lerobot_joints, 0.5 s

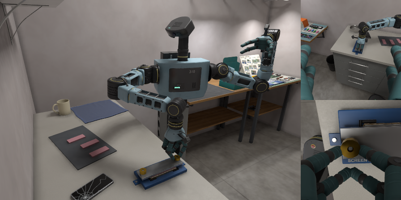R joints 89 42 -95 95 -91 84 -54, 496 -171 921, 0 -1 -100, 31 -95 1, 19, tips 18 -18 130, 19 17 130, -19 4 126, -19 -5 126. L joints 22 64 56 121 -50 96 -89, 289 300 1330, 55 -78 -29, -81 -58 4, 112, tips 19 66 131, 19 -66 131, -19 -66 131, -19 66 131. Torso joints 692. Base. Camera 1184 -394 1440, -92 16 -35, 17 98 -1
{"right_j1.pos": 89.1, "right_j2.pos": 41.7, "right_j3.pos": -95.4, "right_j4.pos": 95.3, "right_j5.pos": -91.4, "right_j6.pos": 84.2, "right_j7.pos": -54.5, "right_grip.pos": 17, "right_thumb_x.pos": 18.1, "right_thumb_y.pos": -17.7, "right_thumb_z.pos": 129.7, "right_index_x.pos": 18.6, "right_index_y.pos": 17.0, "right_index_z.pos": 130.3, "right_middle_x.pos": -18.6, "right_middle_y.pos": 4.5, "right_middle_z.pos": 126.2, "right_ring_x.pos": -18.6, "right_ring_y.pos": -5.5, "right_ring_z.pos": 126.2, "left_j1.pos": 22.0, "left_j2.pos": 64.1, "left_j3.pos": 55.6, "left_j4.pos": 121.1, "left_j5.pos": -50.1, "left_j6.pos": 95.6, "left_j7.pos": -88.6, "left_grip.pos": 100, "left_thumb_x.pos": 18.6, "left_thumb_y.pos": 66.1, "left_thumb_z.pos": 131.0, "left_index_x.pos": 18.6, "left_index_y.pos": -66.2, "left_index_z.pos": 131.0, "left_middle_x.pos": -18.6, "left_middle_y.pos": -66.2, "left_middle_z.pos": 131.0, "left_ring_x.pos": -18.6, "left_ring_y.pos": 66.2, "left_ring_z.pos": 131.0, "t1.pos": 691.5, "forward.pos": 0.0, "left.pos": 0.0, "turn_left.pos": 0.0}

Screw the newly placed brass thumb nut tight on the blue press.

{"right_j1.pos": 88.8, "right_j2.pos": 37.3, "right_j3.pos": -94.8, "right_j4.pos": 91.2, "right_j5.pos": -91.0, "right_j6.pos": 84.4, "right_j7.pos": 20.3, "right_grip.pos": 4, "right_thumb_x.pos": 18.6, "right_thumb_y.pos": 5.4, "right_thumb_z.pos": 119.7, "right_index_x.pos": 18.6, "right_index_y.pos": -17.3, "right_index_z.pos": 110.4, "right_middle_x.pos": -18.6, "right_middle_y.pos": -16.0, "right_middle_z.pos": 112.8, "right_ring_x.pos": -18.6, "right_ring_y.pos": 15.0, "right_ring_z.pos": 113.2, "left_j1.pos": 22.0, "left_j2.pos": 64.4, "left_j3.pos": 55.3, "left_j4.pos": 121.0, "left_j5.pos": -50.1, "left_j6.pos": 95.3, "left_j7.pos": -88.6, "left_grip.pos": 100, "left_thumb_x.pos": 18.6, "left_thumb_y.pos": 66.1, "left_thumb_z.pos": 131.0, "left_index_x.pos": 18.6, "left_index_y.pos": -66.2, "left_index_z.pos": 131.0, "left_middle_x.pos": -18.6, "left_middle_y.pos": -66.2, "left_middle_z.pos": 131.0, "left_ring_x.pos": -18.6, "left_ring_y.pos": 66.2, "left_ring_z.pos": 131.0, "t1.pos": 690.8, "forward.pos": 0.1, "left.pos": 0.1, "turn_left.pos": 0.0}
